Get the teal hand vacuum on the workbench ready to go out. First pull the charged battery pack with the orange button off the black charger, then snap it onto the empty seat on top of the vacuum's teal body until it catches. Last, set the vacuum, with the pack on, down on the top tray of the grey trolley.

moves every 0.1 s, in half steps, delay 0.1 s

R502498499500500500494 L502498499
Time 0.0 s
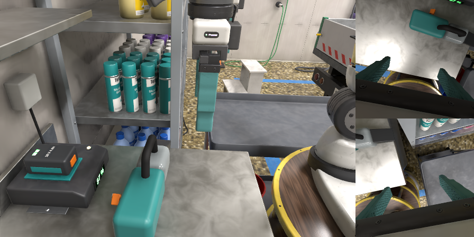C530 R540552449500600500505500600110e622484417 L516553348500600500505500600110e598485316

R494504489500500503500 L503498487
R480512475501500507500 L502500470
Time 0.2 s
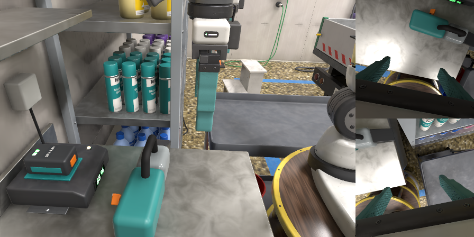C530 R539552448499600500505500600104e622484417 L516553347500600500505500600110e598485316

R463520458500500510500 L500500449
R448528442501500514500 L498500432
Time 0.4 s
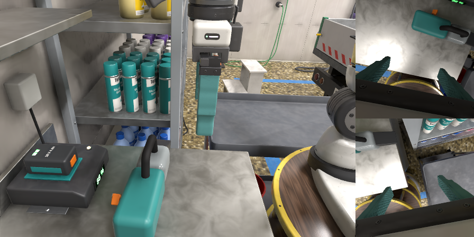C530 R535555444496600500505500600104e622484417 L515553342500600500505500600110e599485314

R433534433501500517500 L498498424
R428536430501500517500 L499498423
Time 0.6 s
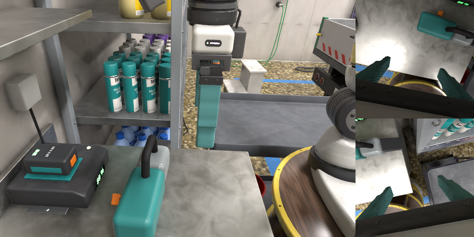C530 R528558437490599501505500600104e620484417 L515553334500600500505500600110e600485313

R423538431500500518500 L499498436
R422536432501500520500 L501498453
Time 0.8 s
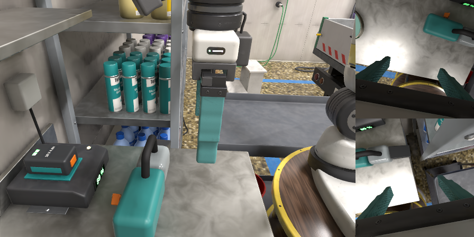C530 R519563429484599501505500600104e617484417 L514553326500600500505500600110e601485311

R421536435501500517500 L501498473
R420534436501500517500
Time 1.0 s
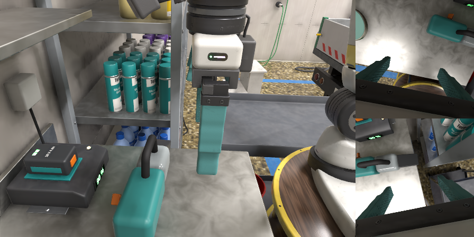C530 R510567422478597502505500600104e612484417 L514553323500600500505500600110e602485311

R417534439500500518500
R415532443500500518500
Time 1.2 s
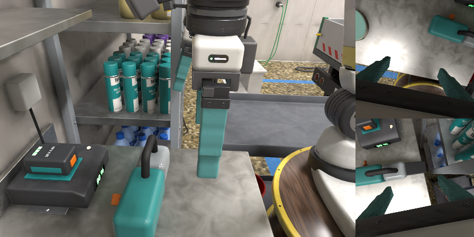C530 R501571415472596502505500600104e606485417 L514553323500600500505500600110e602485311

R413532444501500517500
R412532445501500517500
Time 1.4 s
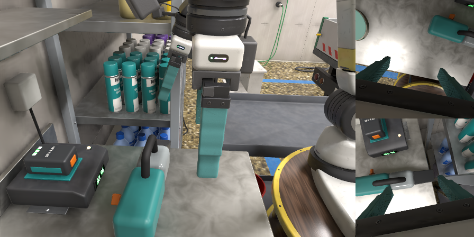C530 R491575409466594502505500600104e599487416 L514553323500600500505500600110e602485311

R410532447500500516500
R408530451500500516500
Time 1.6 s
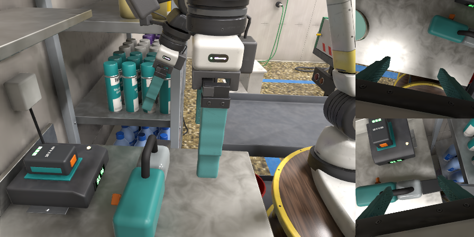C530 R481578403461592502505500600104e591489415 L514553323500600500505500600110e602485311

R408530454500500516500
R407528455501500514500
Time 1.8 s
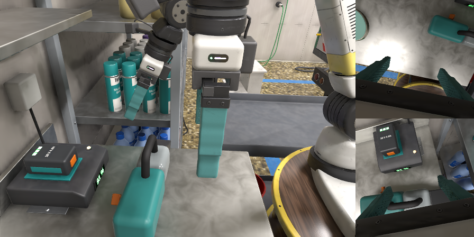C530 R471582398456590502505500600104e583492413 L514553323500600500505500600110e602485311

R406528458501500514500
R403528460501500514500
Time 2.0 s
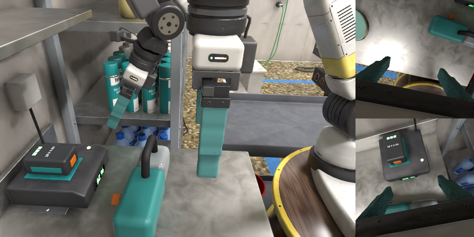C530 R461585393452588502505500600104e575497410 L514553323500600500505500600110e602485311

R403530463501500514500
R404532467500500513500
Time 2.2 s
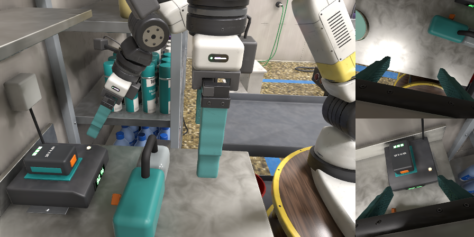C530 R450589389448586503505500600104e567502407 L514553323500600500505500600110e602485311

R408538472500500510500
R415550481502500509500
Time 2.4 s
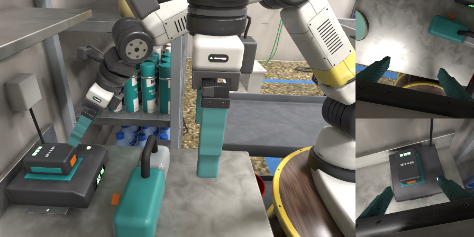C530 R439593385446584503505500600104e558508403 L514553323500600500505500600110e602485310

R426560488501500507500
R438566496499500506500
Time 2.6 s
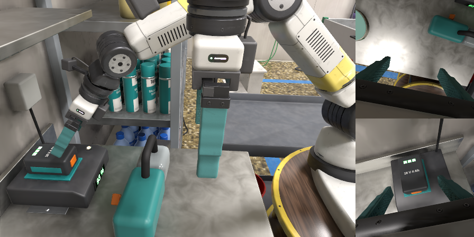C530 R431600383444583503505500600104e551515401 L514553323500600500505500600110e602485310

R451562504
R465552505
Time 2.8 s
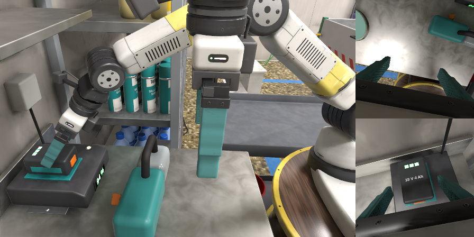C530 R425607383443582503505500600104e546522400 L514553323500600500505500600110e602485310

R474540503
R480530504
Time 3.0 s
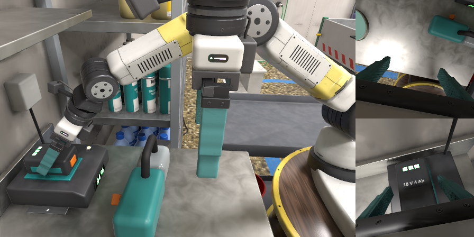C530 R422612383443582503505500600104e543526399 L514553323500600500505500600110e602485310

R487518503501500502500
hold
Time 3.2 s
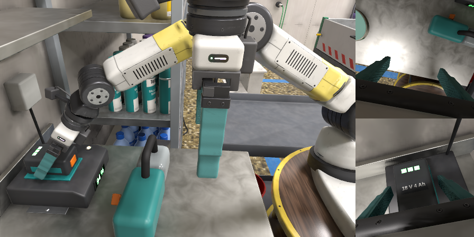C530 R420614384443582503505500600104e541529399 L514553323500600500505500600110e602485310

R503500500
hold
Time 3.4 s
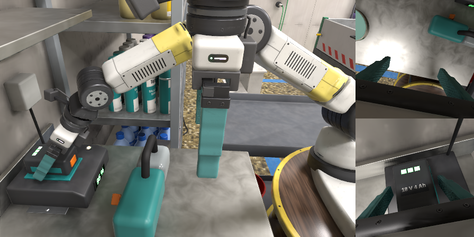C530 R420614384443582503505500600104e541529399 L514553323500600500505500600110e602485310

hold
hold
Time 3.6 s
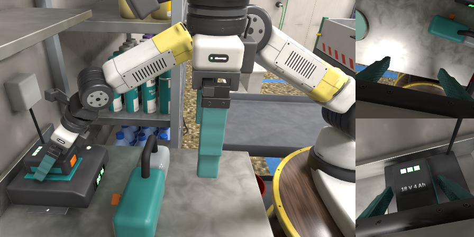C530 R420614384443582503505500600104e541529399 L514553323500600500505500600110e602485310

hold
R504496502 L504498499
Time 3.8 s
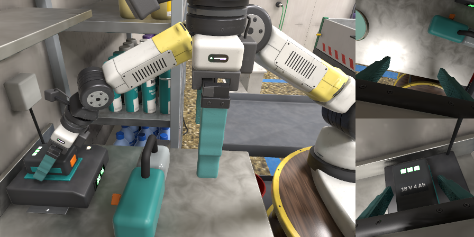C530 R420614384443582503505500600104e541529399 L514553323500600500505500600110e602485310

hold
R503496500
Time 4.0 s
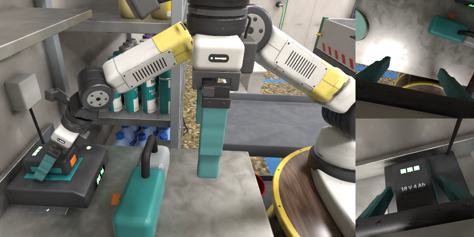C530 R420614384443582503505500600104e541529399 L515553323500600500505500600110e602485310

hold
hold
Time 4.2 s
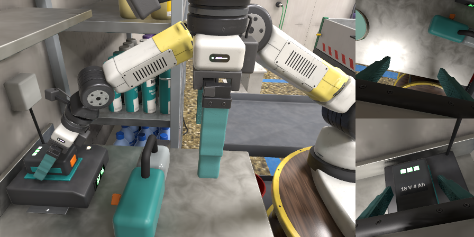C530 R420614384443582503505500600104e541529399 L515553323500600500505500600110e602485310

R503498500500500500460
R503498500500500500460
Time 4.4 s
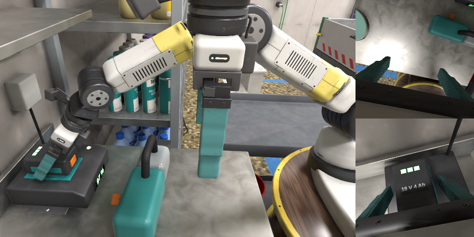C530 R420614384443582503505500600104e541529399 L515553323500600500505500600110e602485310

R503498500500500500460
hold
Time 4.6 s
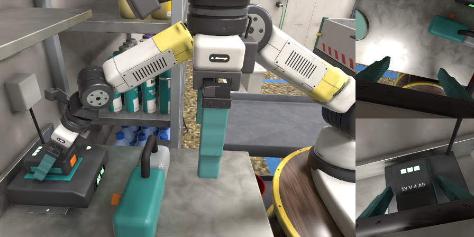C530 R420614384443582503505500600083e541529399 L515553323500600500505500600110e602485310

R503498500500500500460
R503498500500500500490
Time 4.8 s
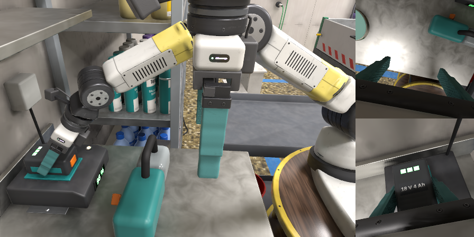C530 R420614384443582503505500600072e541529399 L515553323500600500505500600110e602485310

R503496500500500500490
R503484500500500500490
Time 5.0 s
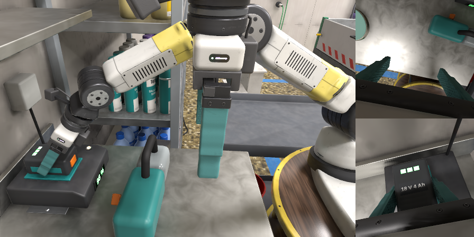C530 R420614384443582503505500600072e541529399 L514553323500600500505500600110e602485310

R503472500
R503460500 L504498502
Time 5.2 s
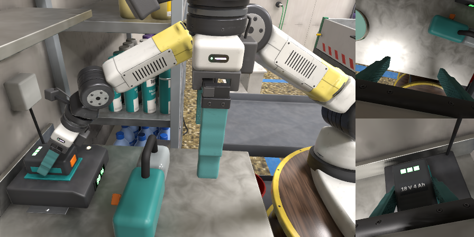C530 R420614384443582503505500600072e542528399 L514553323500600500505500600110e602485310

R504446499500498500500
R515434493500496500500
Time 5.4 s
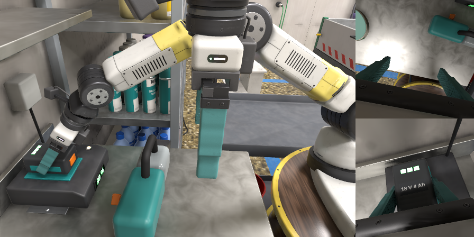C530 R420608384442582503505500600072e543526399 L515553323500600500505500600110e603485310

R527454486500490500500
R542460466500478500500
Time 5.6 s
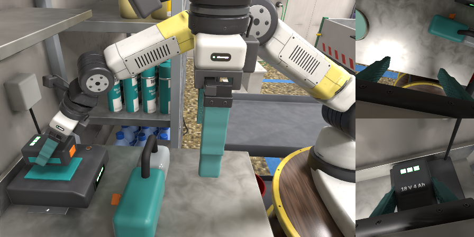C530 R423603382443582501501500600072e545523400 L515553323500600500505500600110e602485310

R557472453500470500500
R564484448500464500500
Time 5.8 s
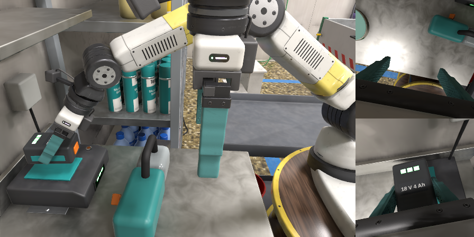C530 R429600377443582494490500599072e549518403 L515553323500600500505500600110e602485310

R562488447500462500500e523478544
R562490450500462500500
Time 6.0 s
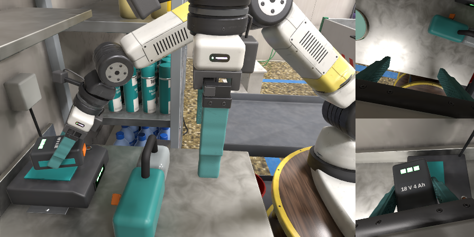C530 R435599371444582486476499597072e553514407 L515553323500600500505500600110e602485310

R562490452500462500500
R561488455499462498500
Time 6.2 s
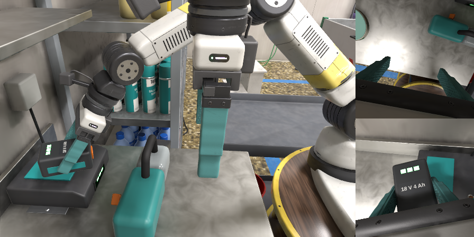C530 R442599366446582479462499593072e555512412 L515553323500600500505500600110e602485310

R561488458499462498500
R561488461498462501500
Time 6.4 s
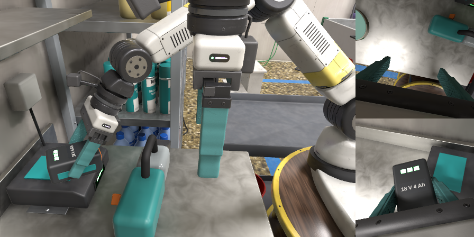C530 R448598361451582471449500586072e557511416 L515553323500600500505500600110e602485310

R559486465498462501500
R557484469499462498500
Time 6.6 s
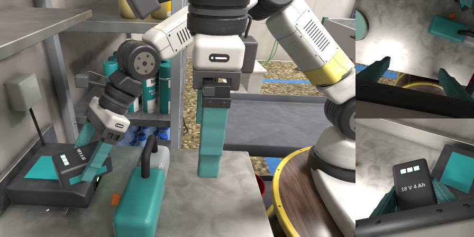C530 R454596357455582464437499578072e559511421 L515553323500600500505500600110e602485310

R557484472499462498500
R557484475500462500500
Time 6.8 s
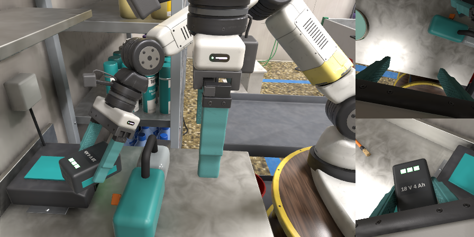C530 R460595354461582458427500568072e560512425 L515553323500600500505500600110e602485310

R555484479500462500500
R553482483499462498500
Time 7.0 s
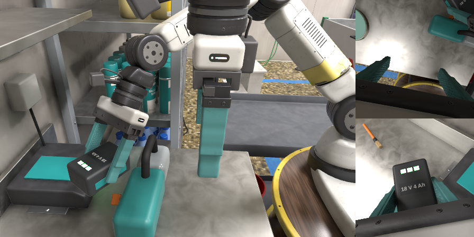C530 R466593351467582453418499557072e560513429 L515553323500600500505500600110e602485310

R551482487499462498500
R551480490500462500500
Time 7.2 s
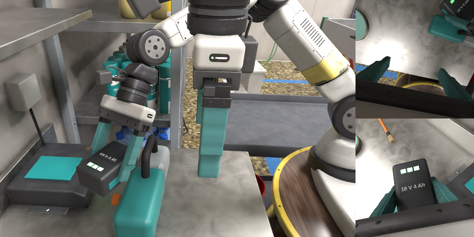C530 R471592350474582449410500545072e560514433 L515553323500600500505500600110e602485310

R548480492499462498500
R546486496499464498500
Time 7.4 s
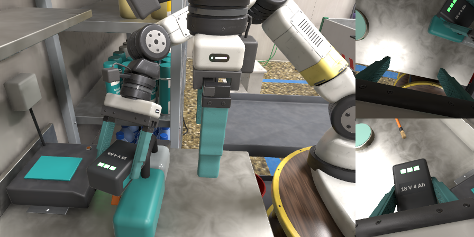C530 R477590349482582446405500531072e560516435 L515553323500600500505500600110e602485310

R541496500497468500500
R533508502498476501500
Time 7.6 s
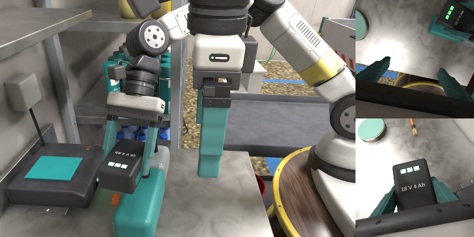C530 R481590349489582444402500519072e559518438 L515553323500600500505500600110e602485310

R521514504500486500500
R511510501
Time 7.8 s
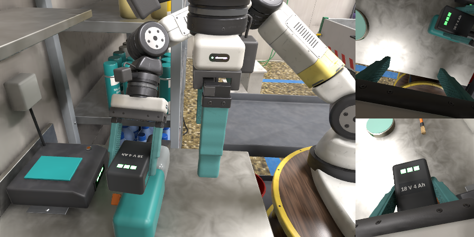C530 R483592349492582443401500513072e559520439 L515553323500600500505500600110e602485310

hold
hold
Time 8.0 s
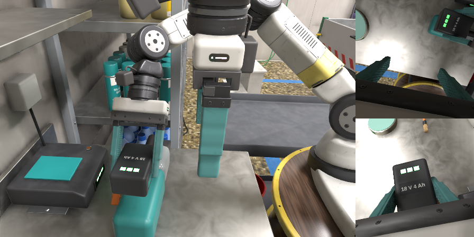C530 R483592349492582443401500513072e558520439 L515553323500600500505500600110e602485310

R501498502
R503510503
R501524504
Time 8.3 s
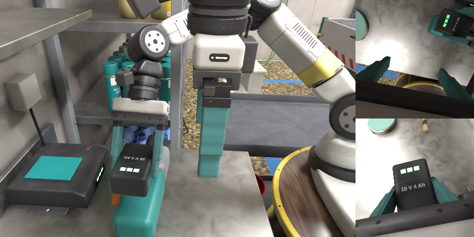C530 R483593349492582443401500513072e558520440 L515553323500600500505500600110e602485310

R502540506
R503548507499498498500e481534515
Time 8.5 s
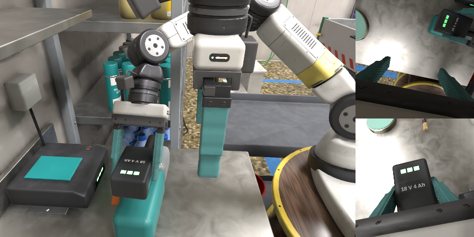C530 R483597350492582443401500513072e557522440 L515553323500600500505500600110e602485310

R502542506
R501532504498500501500
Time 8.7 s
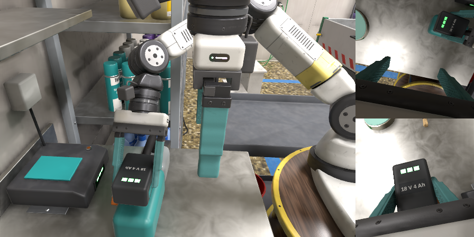C530 R483603350493582443401501512072e555526442 L515553323500600500505500600110e602485310

R503522500
R503516500
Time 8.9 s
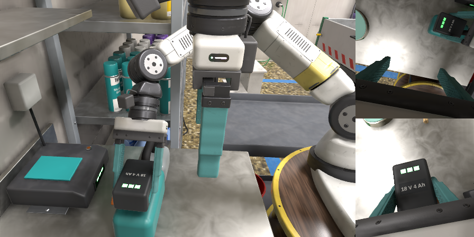C530 R483606351493581442401500512072e555527443 L514553323500600500505500600110e602485310

R501510502
R501508502
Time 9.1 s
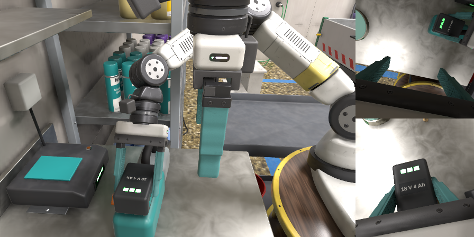C530 R483608350493581442401500512072e554528443 L515553323500600500505500600110e602485310

R503508500
R503514500
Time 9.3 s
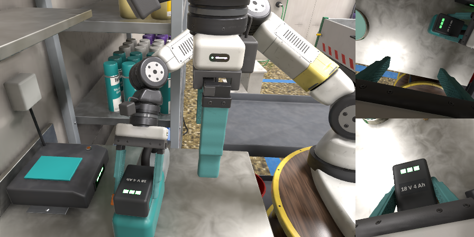C530 R483609351493582443401500513072e554528443 L515553323500600500505500600110e602485310

R503522500
R503528500
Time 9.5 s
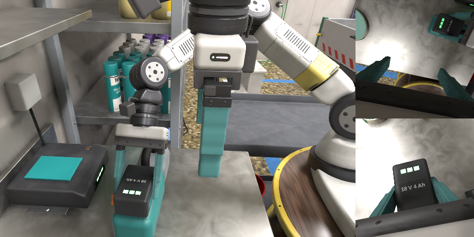C530 R483609351492582443401500513072e554528442 L515553323500600500505500600110e602485310

R503534500
R503540500
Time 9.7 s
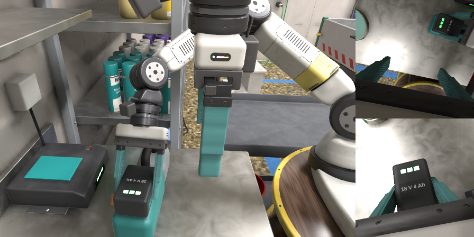C530 R483609351492581442401499513072e554528443 L515553323500600500505500600110e602485311

R503542500
hold
